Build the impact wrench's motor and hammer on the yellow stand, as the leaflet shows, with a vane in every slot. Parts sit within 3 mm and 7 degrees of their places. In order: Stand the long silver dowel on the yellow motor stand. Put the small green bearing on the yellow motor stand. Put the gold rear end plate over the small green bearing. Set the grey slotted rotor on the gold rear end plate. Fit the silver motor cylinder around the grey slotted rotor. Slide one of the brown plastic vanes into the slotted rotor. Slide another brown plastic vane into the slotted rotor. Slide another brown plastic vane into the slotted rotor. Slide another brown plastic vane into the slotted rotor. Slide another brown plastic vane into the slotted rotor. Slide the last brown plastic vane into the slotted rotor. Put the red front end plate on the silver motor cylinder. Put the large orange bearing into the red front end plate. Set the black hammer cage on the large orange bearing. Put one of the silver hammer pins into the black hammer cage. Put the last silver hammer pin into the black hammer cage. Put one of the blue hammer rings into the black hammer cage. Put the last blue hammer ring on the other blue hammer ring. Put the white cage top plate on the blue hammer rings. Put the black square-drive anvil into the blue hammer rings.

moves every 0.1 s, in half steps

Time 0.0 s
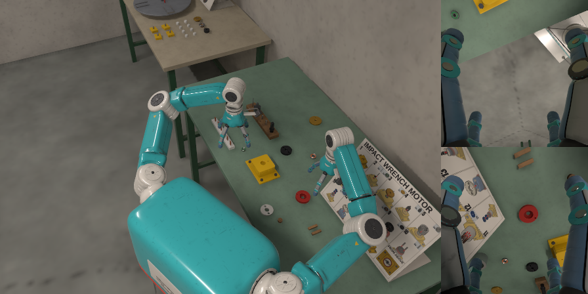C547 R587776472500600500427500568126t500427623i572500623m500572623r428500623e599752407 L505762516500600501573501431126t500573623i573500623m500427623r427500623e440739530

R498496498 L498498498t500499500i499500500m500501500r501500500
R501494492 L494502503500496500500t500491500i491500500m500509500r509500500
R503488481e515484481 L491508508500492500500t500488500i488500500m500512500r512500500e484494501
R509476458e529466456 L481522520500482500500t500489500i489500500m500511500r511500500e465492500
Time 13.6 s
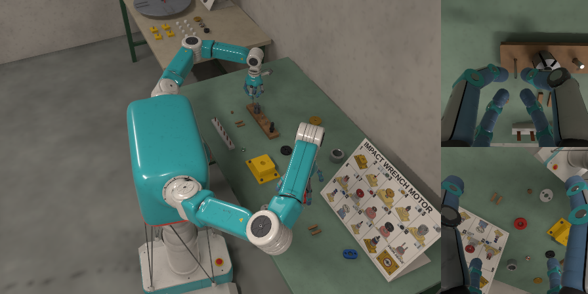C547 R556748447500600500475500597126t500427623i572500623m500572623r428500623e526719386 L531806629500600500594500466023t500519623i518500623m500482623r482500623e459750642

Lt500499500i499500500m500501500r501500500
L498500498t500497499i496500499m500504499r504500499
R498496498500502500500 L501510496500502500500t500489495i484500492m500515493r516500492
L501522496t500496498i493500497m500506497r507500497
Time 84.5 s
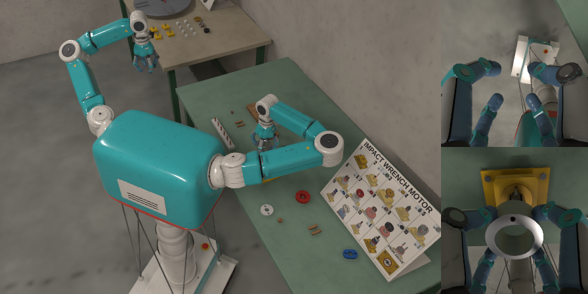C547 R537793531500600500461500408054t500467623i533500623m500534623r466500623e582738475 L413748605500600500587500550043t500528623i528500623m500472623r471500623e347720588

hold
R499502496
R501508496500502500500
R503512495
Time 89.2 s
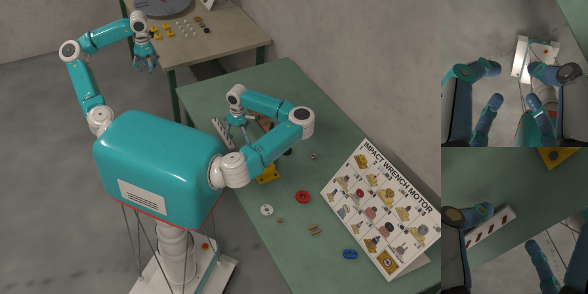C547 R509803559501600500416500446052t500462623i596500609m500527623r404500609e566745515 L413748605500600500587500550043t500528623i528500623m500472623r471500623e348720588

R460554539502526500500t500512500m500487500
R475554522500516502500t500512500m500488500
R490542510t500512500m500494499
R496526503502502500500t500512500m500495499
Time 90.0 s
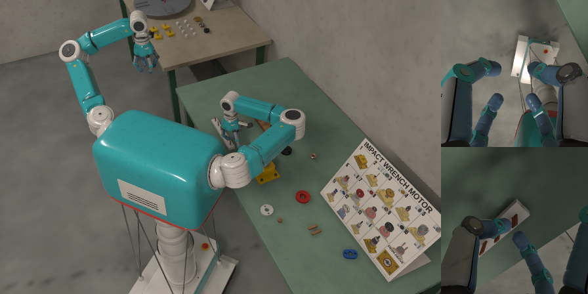C547 R502816565500600500409500459007t500486622i595500609m500507621r404500609e560754521 L413748605500600500587500550043t500528623i528500623m500472623r471500623e348720588

R500498498t500499502i501500499m500508503r499500499
R498508498t500499501
R498520498i502500498
R498522498
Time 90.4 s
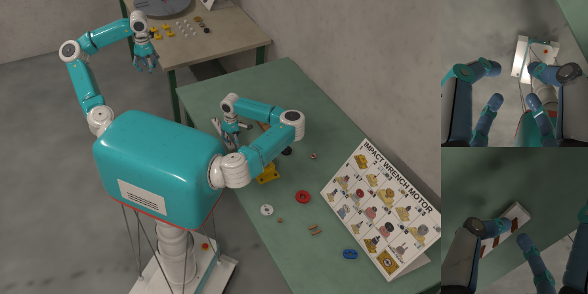C547 R502819565500600500409500459013t500486623i595500610m500513622r404500609e560755521 L413748605500600500587500550043t500528623i528500623m500472623r471500623e348720588

R498518498
Ri502500498
R500500498
L500496498
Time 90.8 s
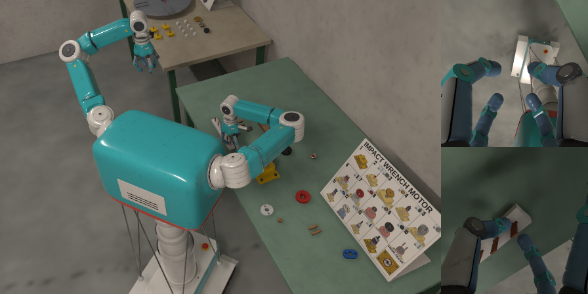C547 R502822565500600500409500459015t500486623i594500610m500514623r404500608e559757522 L413748605500600500587500550043t500528623i528500623m500472623r471500623e348720588

hold
Rt500504500i502500498m500496500
Rt500505500
Rm500495500
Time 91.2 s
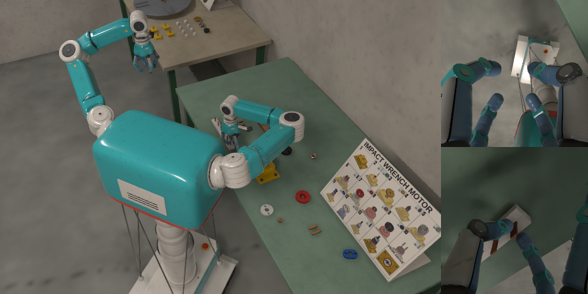C547 R502822565500600500409500459008t500489623i594500611m500511623r404500608e559757522 L413748605500600500587500550043t500528623i528500623m500472623r471500623e348720588

Rt500505500m500495500
Rt500505500m500495500
Rt500505500m500495500
Rt500505500m500495500
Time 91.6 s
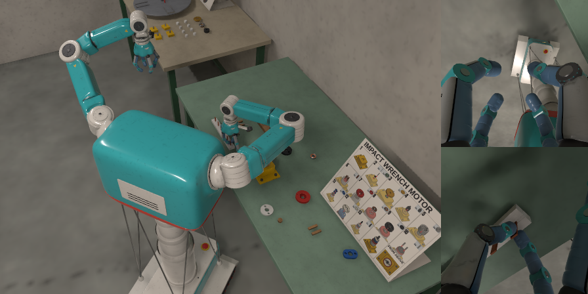C547 R502822565500600500409500459000t500494624i594500611m500507624r404500608e559757522 L413748605500600500587500550043t500528623i528500623m500472623r471500623e348720588

Rt500503498i502500498m500495497r501500501
R500494498t500506496i499500500m500490493r505500504
R500486500t500508494i497500503m500486490
R500472500i495500504r505500504e502478500
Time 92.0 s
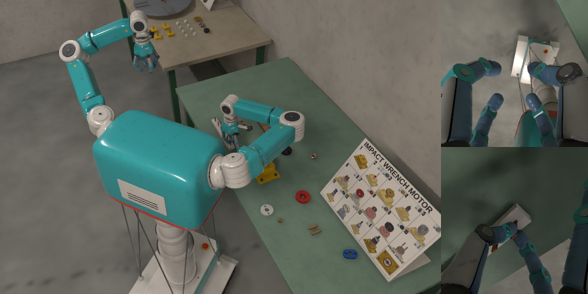C547 R502820565500600500409500459000t500495623i591500613m500506623r408500611e559756521 L413748605500600500587500550043t500528623i528500623m500472623r471500623e348720588

R500452498t500509495i495500503r505500504
R501440494500498500500i496500503m500487493r505500504
R513440483500488500500i495500503r506500504
R528444473500476500500i494500504r506500504
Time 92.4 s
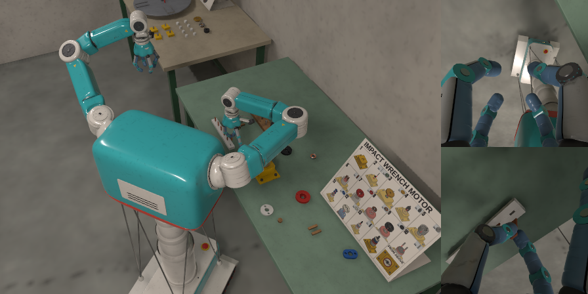C547 R504809563501600500412501453000t500495623i585500617m500506623r413500616e561749520 L413748605500600500587500550043t500528623i528500623m500472623r471500623e348720588

R545442458500464502500i496500502r506500504
R559440443500454500500i496500502m500487492r506500503
R569442431500444500500r506500503
R577448426498438500500i496500502r505500503
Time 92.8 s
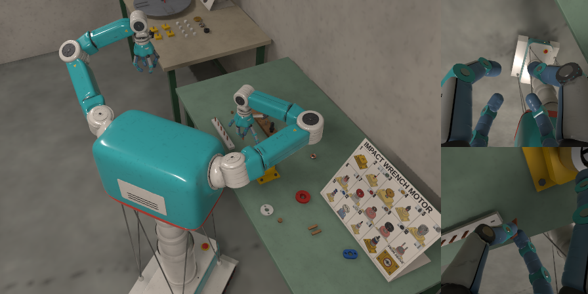C547 R518797550500600501434500424000t500495623i581500619m500506623r420500620e572743506 L413748605500600500587500550043t500528623i528500623m500472623r471500623e348720588

R579458426498438500500i496500502r505500502
R575464428500440500500e537474394
R564472438500446498500e526474404
R552478448500454498500i498500501
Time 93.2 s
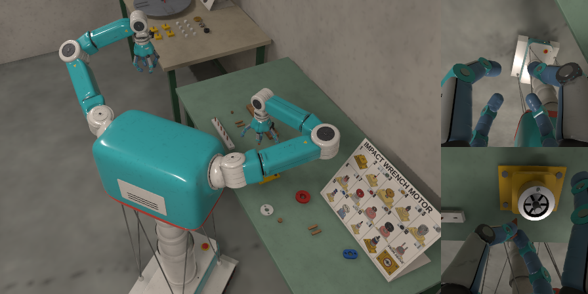C547 R534790537500600501471501404000t500495623i577500621m500506623r425500622e581737484 L413748605500600500587500550043t500528623i528500623m500472623r471500623e348720588

R544496458498462500500
R539514465498470500500
R525532478500480500500
R510542488
